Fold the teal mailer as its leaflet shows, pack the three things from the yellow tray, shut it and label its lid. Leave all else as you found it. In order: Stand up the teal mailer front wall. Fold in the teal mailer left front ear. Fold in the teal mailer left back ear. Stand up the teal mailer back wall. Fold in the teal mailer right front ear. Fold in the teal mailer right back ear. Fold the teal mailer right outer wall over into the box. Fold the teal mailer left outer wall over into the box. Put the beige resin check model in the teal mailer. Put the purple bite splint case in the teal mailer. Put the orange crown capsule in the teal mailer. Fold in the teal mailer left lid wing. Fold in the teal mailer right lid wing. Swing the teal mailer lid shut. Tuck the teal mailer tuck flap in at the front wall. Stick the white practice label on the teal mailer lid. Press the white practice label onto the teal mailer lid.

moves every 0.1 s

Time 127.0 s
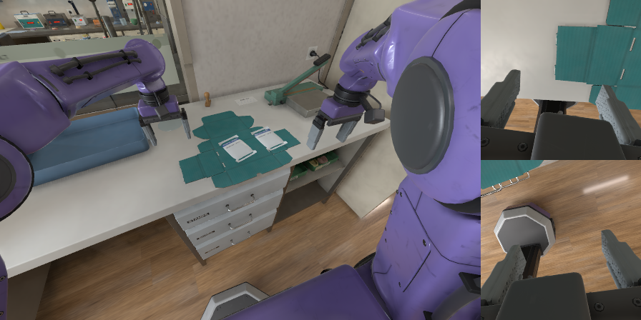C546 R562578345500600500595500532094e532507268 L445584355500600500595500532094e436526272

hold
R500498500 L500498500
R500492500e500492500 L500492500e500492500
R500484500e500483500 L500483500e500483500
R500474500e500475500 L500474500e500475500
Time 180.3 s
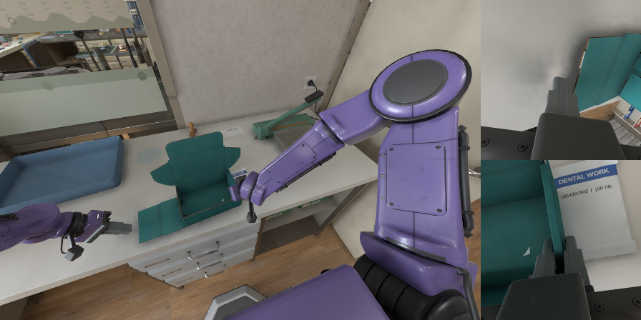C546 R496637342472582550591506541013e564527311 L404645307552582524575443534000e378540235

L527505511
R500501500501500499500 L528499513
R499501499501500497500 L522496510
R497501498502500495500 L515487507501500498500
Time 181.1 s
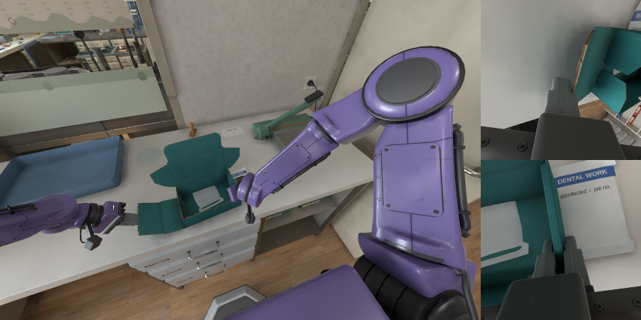C546 R495637342476582552592501540013e559525311 L416639313555579525572439533000e380538238

L525481512
L521490510
L519497509500500499536
L519501509
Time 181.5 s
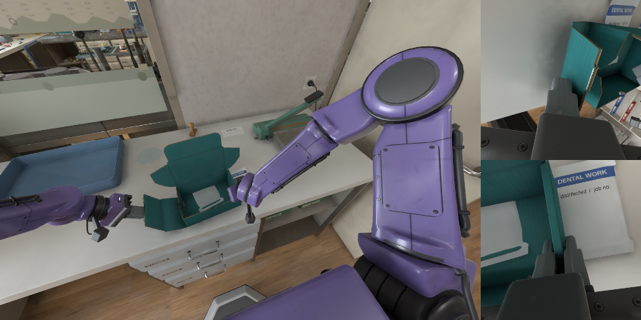C546 R495637342477582552592500540013e558525311 L424633316558577526570436532009e382536239

L521499511500500500540
L531494516500500500529
L541489520501500500527
L544492521502500502500
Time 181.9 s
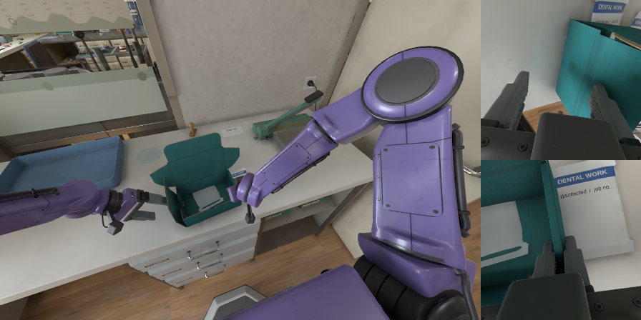C546 R495637342477582552591500540013e558525311 L433631321558577526570436532075e385534245

L541498518503500503497
L534504516502500505500
L530507514501500508485
L521510510496499520500
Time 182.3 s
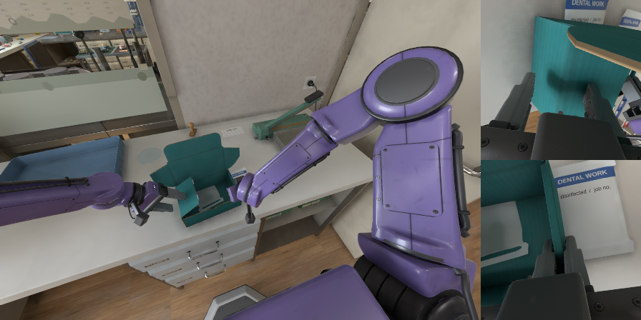C546 R495637342477582552591500540013e558525311 L444630326555578528572438530061e393531253

L511514506492498533491e594458532
L501515504489495545500e626458530
L496516503488494550500e637477524
L494512503491494542500e604494516
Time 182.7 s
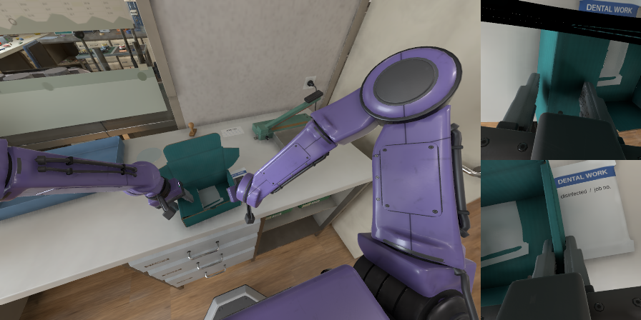C546 R495637342477582552591500540013e558525311 L448635328516597520590477538051e427519264

L495508503495496526500e548504510
Le496506506
Le470505505
Le461507505
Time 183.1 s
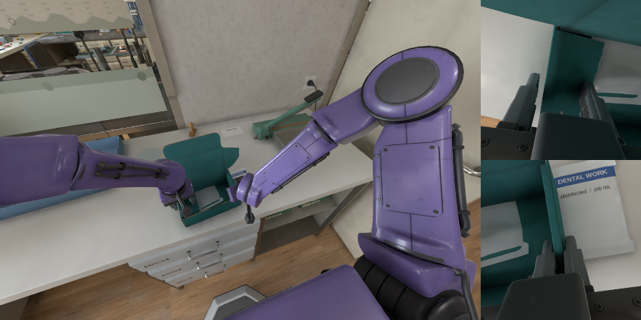C546 R495637342476582552591501540013e558525311 L448637328493598516591500542051e436520266

Le458510504
Le456514504
L498501502501500501491e459516504
L494505508510500505500e491504502
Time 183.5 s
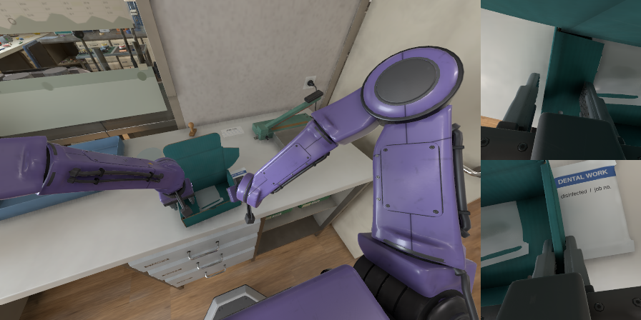C546 R495637342476582552591500540013e558525311 L447637328493598516591500542051e422524267

L490509515520500510500e534491500
L490509513520500510500e539489500
Le515497501
L497502503505500502500e482507502
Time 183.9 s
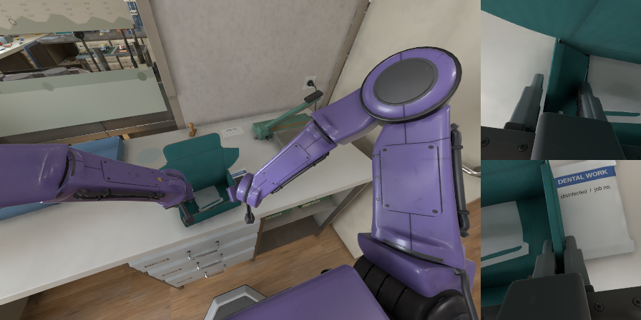C546 R494637342476582552591501540013e557526311 L445639331484592534591500542042e429522268

L497502503503500501496e471512504
L493508509510500505500e494510508
L491513516518500509500e518509513
L493513516518500509500e527507513
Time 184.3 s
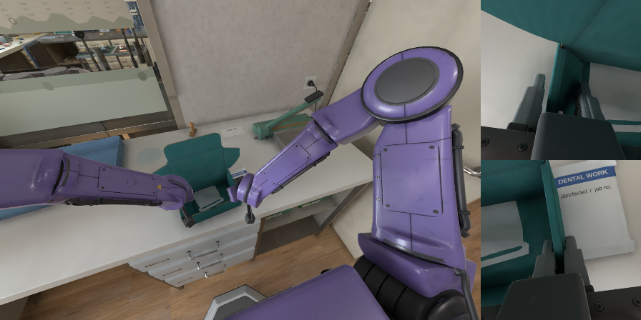C546 R495637342477582552591500540013e559525311 L444641334480588543591500542038e426525270

L497508511512501505496e518505509
L497503504
L495503500501500501489
L493502498
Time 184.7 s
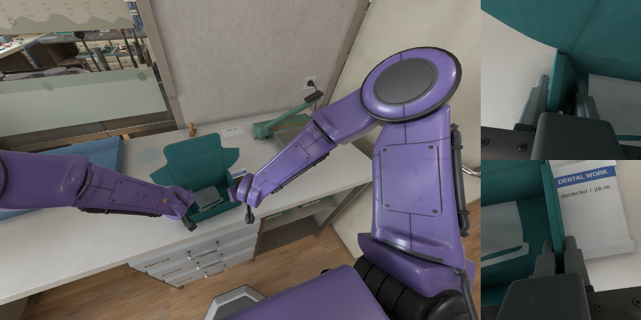C546 R495637342477582552591500540013e558526311 L443643336477582553591499541029e430526272

L492502498499499503490
L492501498498499504490
R499505501500500499500 L492501498498500505490
L493500499498500504490
